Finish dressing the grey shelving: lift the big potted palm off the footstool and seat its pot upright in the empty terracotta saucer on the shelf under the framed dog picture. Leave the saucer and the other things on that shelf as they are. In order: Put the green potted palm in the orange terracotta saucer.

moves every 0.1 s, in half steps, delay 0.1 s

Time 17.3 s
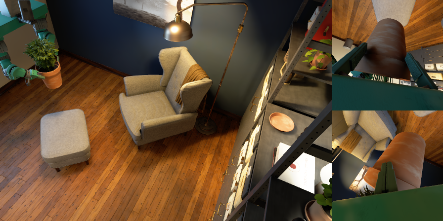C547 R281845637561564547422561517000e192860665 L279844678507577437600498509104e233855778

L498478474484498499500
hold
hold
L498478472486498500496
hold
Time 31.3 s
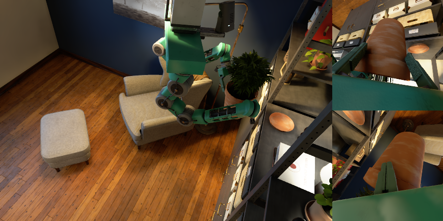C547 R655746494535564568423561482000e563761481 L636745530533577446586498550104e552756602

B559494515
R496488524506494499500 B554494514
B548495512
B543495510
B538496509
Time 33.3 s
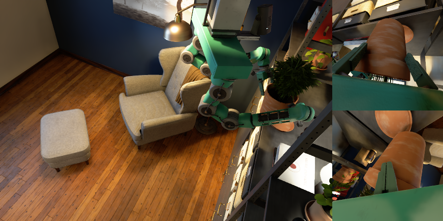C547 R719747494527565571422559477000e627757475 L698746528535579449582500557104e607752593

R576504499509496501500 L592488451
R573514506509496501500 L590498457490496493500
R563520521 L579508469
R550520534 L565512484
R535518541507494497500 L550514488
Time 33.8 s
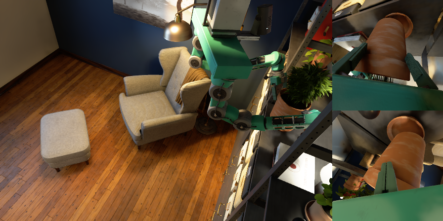C547 R739753488525564572420556478000e642752471 L717749523531581450583503556104e622745587

R526510537 L539510485
R515498532 L528494480
L520482477
hold
hold
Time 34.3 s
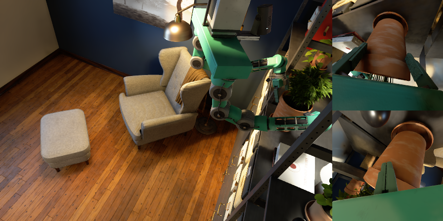C547 R745758490526564572421557478000e645752471 L723756525531581450583503556104e625746588

R498498528 L512486475
R498510528 L513498477488496489500
R497516529504494498500 L510506478
R497514529 L511502476488496489500
R498510528 L512498475
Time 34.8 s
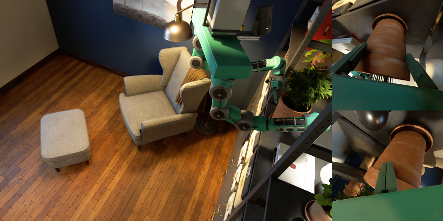C547 R745762491526564572421557478000e644754471 L723759525532580450582502556104e624748589

R498512525 L512496475
R498512525 L512494475
R496514527 L514496476
R495512528
L510498478
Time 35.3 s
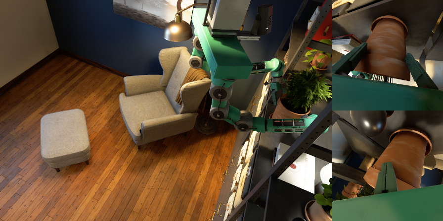C547 R745765491527564573422558478000e643755472 L724763525533579449582502557104e622750589

hold
hold
R496512524 L507498483
R497512522 L502498489
R499512516 L499498494
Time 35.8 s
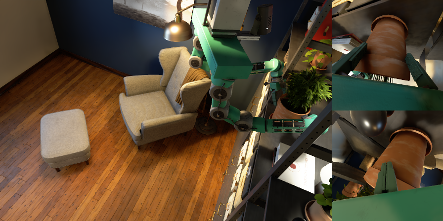C547 R745765491526563573422559478000e643756472 L724763525534578448582502557104e621751590

R500512510 L493498500
R500512493 L480498511
R494508477499502502500 L465498522
R469502464500508500500 L450500524
R444498462500516500500 L437498515498500499500
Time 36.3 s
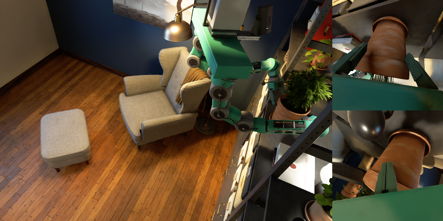C547 R745767489525563574422558477000e644755471 L720763527536576447582502558104e617754592

R423502464500518500500 L427500511
R419500469500518500500 L427500511
R413498467500520500500 L424500511
R407500466500520500500 L420502511
R402500462500520500500 L414500512
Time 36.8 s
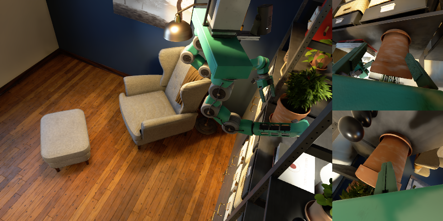C547 R727766480536563569419558490000e625764473 L702762531537576446581501558104e601758597

R407500463502520501540 L417500511
R412500466502520501540 L423500510
R425500471499516502540 L434500508e450508524
R454500483499510502540 L459502506e470506516
R483498493500504500540 Le491502506
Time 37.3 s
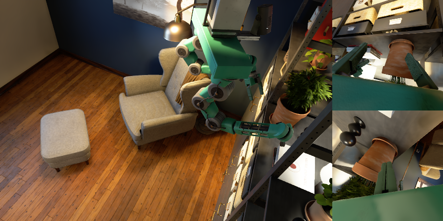C547 R704767471548563562419558504000e605768481 L682762533537576446581501558104e585761604

R500500500500500500540
R503500499500498500540
R500500500500498500533 L500500500
hold
hold
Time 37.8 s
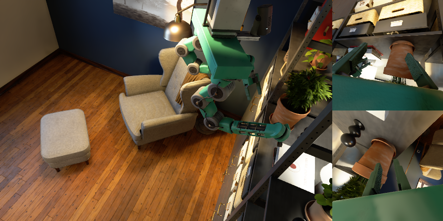C547 R702766470549563561419558505035e603768482 L680763534537576446582501558104e583761605

hold
hold
hold
hold
hold
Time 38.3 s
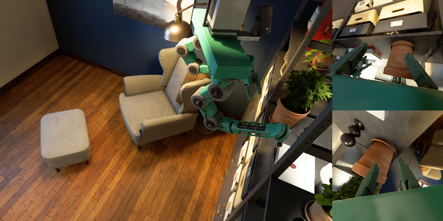C547 R702766470549563561419558505050e603768482 L680762534537576446582502558104e583761605

hold
hold
hold
hold
hold
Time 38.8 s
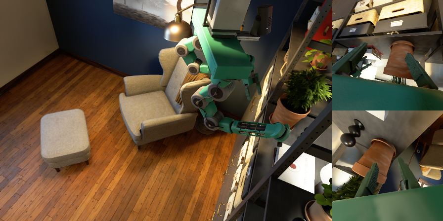C547 R702766470549563561419558505050e603768482 L680762534537576446582502558104e583761605

done
